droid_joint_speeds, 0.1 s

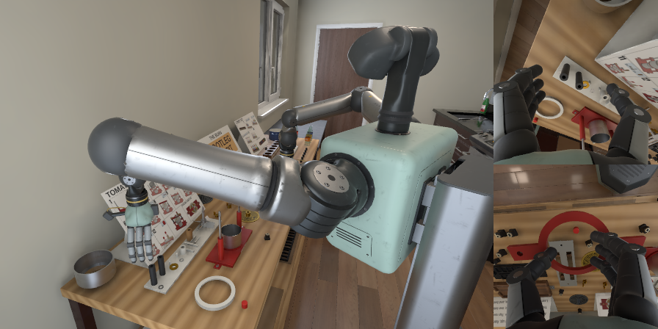R joints 111 40 -118 101 -72 12 30, 539 -236 147, 1 0 -100, -50 87 -1, 60, tips 0 -39 145, 23 30 146, 0 39 147, -23 30 146. L joints 117 49 -132 89 -70 18 -82, 560 393 143, -1 0 -100, 87 -50 -1, 100, tips 0 59 145, 23 -58 147, 0 -59 147, -23 -58 147. Torso joints 810. Base. Camera -165 620 676, 70 -62 -36, -66 -75 1

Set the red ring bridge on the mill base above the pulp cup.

[0.00, 0.00, 0.00, -0.01, 0.00, 0.00, -0.01, 0.12, 0.000, 0.000, 0.000, 0.000, 0.000, 0.000, 0.000, 0.000, 0.000, 0.000, 0.000, 0.000, 0.00, -0.01, 0.00, 0.00, 0.00, 0.00, 0.01, 0.20, 0.000, 0.000, 0.000, 0.000, 0.000, 0.000, 0.000, 0.000, 0.000, 0.000, 0.000, 0.000, 0.000, -0.023, 0.058, -0.05]
